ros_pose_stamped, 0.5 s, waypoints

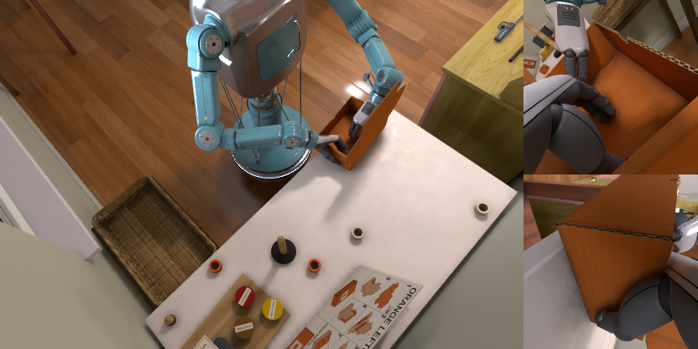R 544 -118 831, 77 -6 -63, 5 100 -3, 6, tips 16 37 123, 21 57 124, 4 59 125. L 507 37 818, 4 -1 -100, -4 100 -1, 64, tips 18 -8 124, 22 -87 126, 4 -86 125. Base. Camera 863 -659 2021, -37 23 -90, 70 71 -11
right_pose: {position: {x: 0.5438, y: -0.1184, z: 0.8306}, orientation: {x: 0.014, y: 0.903, z: -0.024, w: 0.429}}
right_gripper: {position: 0.0059}
right_thumb: {thumb_x: 0.0157, thumb_y: 0.0373, thumb_z: 0.1227}
right_index: {index_x: 0.0212, index_y: 0.0575, index_z: 0.1243}
right_middle: {middle_x: 0.0044, middle_y: 0.0591, middle_z: 0.1253}
left_pose: {position: {x: 0.5068, y: 0.0366, z: 0.8180}, orientation: {x: -0.020, y: 1.000, z: -0.005, w: 0.018}}
left_gripper: {position: 0.0640}
left_thumb: {thumb_x: 0.0176, thumb_y: -0.0077, thumb_z: 0.1239}
left_index: {index_x: 0.0217, index_y: -0.0869, index_z: 0.1256}
left_middle: {middle_x: 0.0044, middle_y: -0.0864, middle_z: 0.1250}
base: {forward: 0.0000, left: 0.0000, turn_left: 0.000}

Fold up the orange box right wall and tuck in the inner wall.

right_pose: {position: {x: 0.5433, y: -0.1175, z: 0.8282}, orientation: {x: -0.031, y: 0.921, z: -0.005, w: 0.388}}
right_gripper: {position: 0.0000}
right_thumb: {thumb_x: 0.0190, thumb_y: 0.0659, thumb_z: 0.1093}
right_index: {index_x: 0.0202, index_y: 0.0391, index_z: 0.1160}
right_middle: {middle_x: 0.0042, middle_y: 0.0468, middle_z: 0.1199}
left_pose: {position: {x: 0.5077, y: 0.0364, z: 0.8137}, orientation: {x: -0.018, y: 1.000, z: -0.004, w: 0.016}}
left_gripper: {position: 0.0641}
left_thumb: {thumb_x: 0.0147, thumb_y: -0.0078, thumb_z: 0.1240}
left_index: {index_x: 0.0209, index_y: -0.0864, index_z: 0.1249}
left_middle: {middle_x: 0.0044, middle_y: -0.0860, middle_z: 0.1252}
base: {forward: 0.0000, left: 0.0001, turn_left: 0.000}
